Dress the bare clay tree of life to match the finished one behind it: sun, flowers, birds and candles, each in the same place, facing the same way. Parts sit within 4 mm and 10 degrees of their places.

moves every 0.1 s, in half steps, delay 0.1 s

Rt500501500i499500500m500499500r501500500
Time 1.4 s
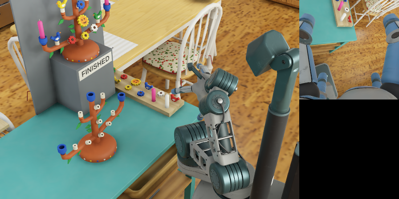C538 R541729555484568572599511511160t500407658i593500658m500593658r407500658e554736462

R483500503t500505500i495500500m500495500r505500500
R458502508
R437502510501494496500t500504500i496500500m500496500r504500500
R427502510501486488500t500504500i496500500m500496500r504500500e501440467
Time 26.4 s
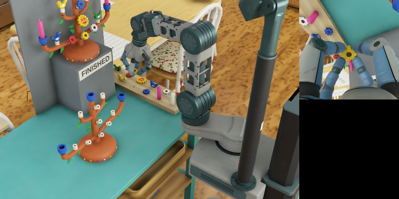C538 R479754629485597520407479529027t500477657i522500658m500523658r476500657e537678564

hold
R497496493500502500500
R490492479499506504500
R482486459500510510500e525500481
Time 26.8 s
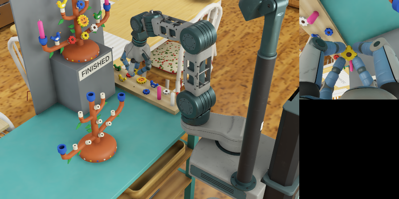C538 R478754628485597520407479530027t500477657i522500658m500523658r476500657e538678563

R480480440500516514500e545502477
R481476429500522517500e557506474
R486476422501524520500e566510475
R490476420501524520500e573514482
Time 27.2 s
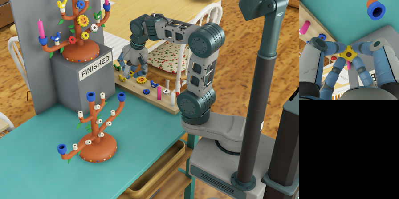C538 R474749615477595523415469542027t500477657i522500658m500523658r476500657e549679557

R498478426502526521500e575518493
R504482430502524521500e571520503
R509486438504522519500e561520513
R511488452503520517500e547518520
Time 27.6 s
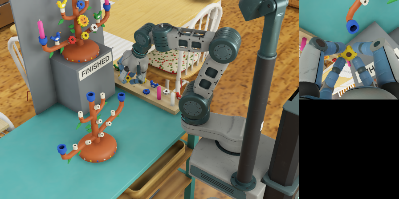C538 R474745599467589530430455555027t500477657i522500658m500523658r476500657e564683558

R509492465504514512500e531514522
R506496477502510508500e517510517
R504498488502506504500e508506510
Re501502503
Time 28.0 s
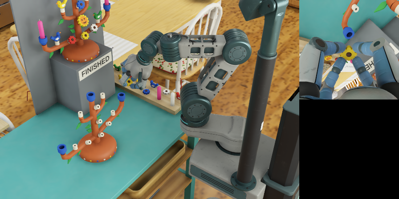C538 R475743593462585536440448561027t500477657i522500658m500523658r476500657e569686561

hold
hold
hold
Re499498526
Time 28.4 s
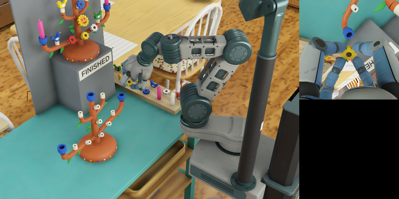C538 R476743593462585536440448561027t500477657i522500658m500523658r476500657e569685561

Re499496548
Re498494552
Re495494550
Rt500506498m499488494e493494549
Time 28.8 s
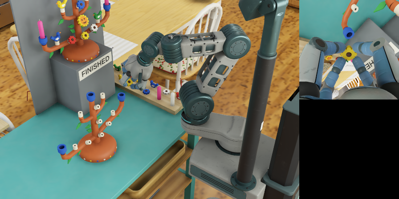C538 R476743593462585536440448561027t500477657i522500658m500523658r476500657e568684571

Re491492545
Re492492540
Re491490538
Re491490535
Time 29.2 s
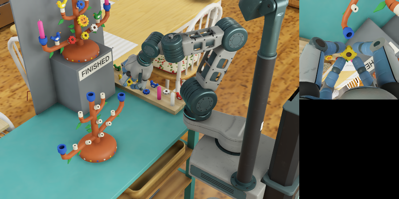C538 R476743593463585537440448561027t500477657i522500658m500523657r476500657e566683580

Re492490533
Re492490529
Re494490523
Re495490518
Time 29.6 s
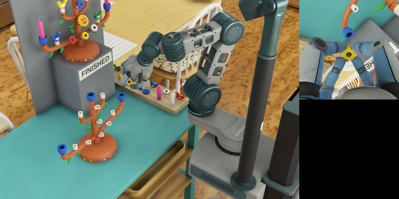C538 R476743593463585537440448561027t500477657i522500658m500523657r476500657e564680586

hold
R500502493498502503500e496492512
R495504475496506509500e494492513
R493508457496510517500
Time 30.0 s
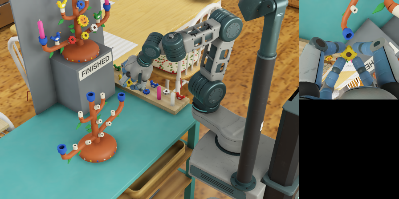C538 R475744591461585536443447563027t500477657i522500658m500523657r476500657e562679589

R487514435496516524500
R482522424492518529500
R480530423491520530500i487499494m499488495r513499494
R482536424491518530500
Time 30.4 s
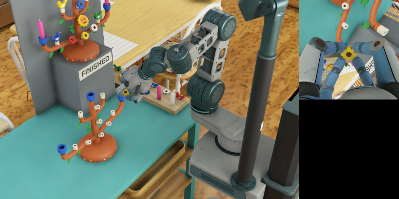C538 R472748576450577539463441571027t500477657i522500658m500523657r476500657e555679586

R479544422491518530500
R476550425491518530500
R474560429490516532500e452502404
R472564432491514530500
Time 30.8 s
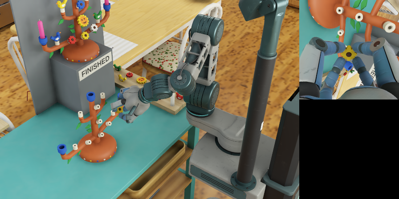C538 R466758560438567542487439578027t500477657i522500658m500523657r476500657e543678571

R477564442492512526500i487499494m499488495r512499495
R475556451492508522500
R480546469494506515500i487499494m499488495r512499495
R487532484496504509500i487499494m499488495r512499494
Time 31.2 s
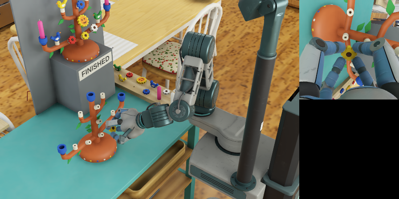C538 R461770550431558544502442581027t500477657i522500658m500523657r476500657e535683551

R493516493i487499494m499489495r512499494
Ri487499494m499489495r512499494
Ri487499494m499489495r512499495
Ri487499494m499488495r512499495
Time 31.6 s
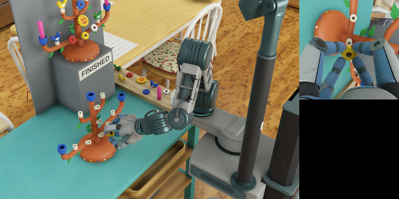C538 R460772549431558544504443582027t500477657i522500657m500523657r476500657e534684548

R495504504i487499494m499489495r512499495
R485512511i487499494m499489495r512499495
R477518516503498499500i487499494m499489495r512499495
R477520516i487499494m499489495r512499495
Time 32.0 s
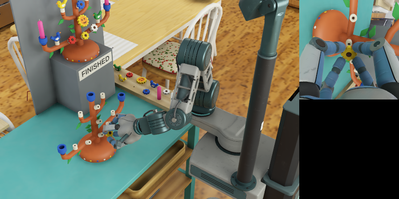C538 R457774551431557544503442581027t500477657i522500657m500523657r476500657e532685547

R481516514i487499494m499489495r512499495
R485512511i487499494m499489495r512499495
R486510510i487499494m499489495r512499495
R484512509i487499494m499489495r512499495
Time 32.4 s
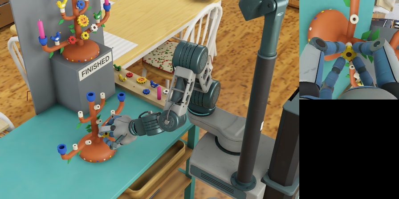C538 R453777553431557544503441581027t500477657i522500657m500523657r476500657e529687546

R486512510i487499494m499489495r512499495
Rt500507497i487499494m499489495r512499495
Ri487499494m499489495r512499495
Ri487499494m499489495r512499495
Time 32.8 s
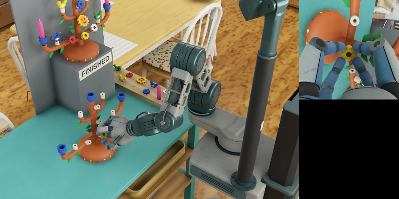C538 R451779554431557544503442581027t500477657i522500657m500523657r476500657e528688546

Ri487499494m498489495r513499495
Rt500504498i492499496m499493497r508499497
Rt500501500i499500500m500499500r501500500
Rt500498500i502500500m500502500r498500500
Rt500496500i504500500m500504500r496500500
Rt500492500i509500500m500508500r492500500
